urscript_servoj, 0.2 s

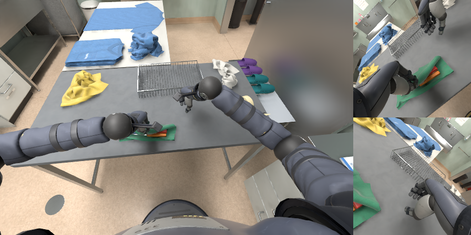R joints 39 29 -46 106 31 -78 37, 551 -89 917, -2 8 -100, 96 26 0, 30, tips 15 24 125, 21 69 125, 4 69 126, -13 70 122, -27 71 110. L joints 59 42 -85 126 27 -79 78, 452 91 903, 0 -3 -100, -99 16 0, 0, tips 17 -42 125, 26 -51 126, 4 -50 125, -13 -47 122, -28 -49 109. Torso joints 735. Base. Head -6 54. Camera 123 -7 1437, 58 -6 -81, -10 -99 0
servoj([0.6814, 0.5057, -0.8092, 1.8579, 0.5442, -1.3593, 0.6537]) # right
rq_move(176) # right
set_thumb([0.015, 0.024, 0.125]) # right
set_index([0.021, 0.069, 0.125]) # right
set_middle([0.004, 0.069, 0.126]) # right
set_ring([-0.013, 0.070, 0.122]) # right
set_little([-0.027, 0.071, 0.110]) # right
servoj([1.0377, 0.7409, -1.4854, 2.1933, 0.4717, -1.3705, 1.3551]) # left
rq_move(255) # left
set_thumb([0.017, -0.042, 0.125]) # left
set_index([0.026, -0.051, 0.126]) # left
set_middle([0.004, -0.050, 0.125]) # left
set_ring([-0.013, -0.047, 0.122]) # left
set_little([-0.028, -0.049, 0.109]) # left
set_torso([0.735])
set_base([0.000, 0.000, 0.0000])
set_head([-0.1016, 0.9478])

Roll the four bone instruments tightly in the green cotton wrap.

servoj([0.6812, 0.5082, -0.8075, 1.8605, 0.5455, -1.3594, 0.6535]) # right
set_thumb([0.015, 0.024, 0.124]) # right
set_middle([0.004, 0.068, 0.125]) # right
set_little([-0.027, 0.072, 0.110]) # right
servoj([1.0320, 0.7406, -1.4885, 2.1893, 0.4509, -1.3630, 1.3581]) # left
set_thumb([0.017, -0.065, 0.115]) # left
set_index([0.020, -0.037, 0.120]) # left
set_middle([0.005, -0.045, 0.122]) # left
set_ring([-0.013, -0.048, 0.122]) # left
set_base([0.000, 0.000, 0.0001])
set_head([-0.1046, 0.9470])
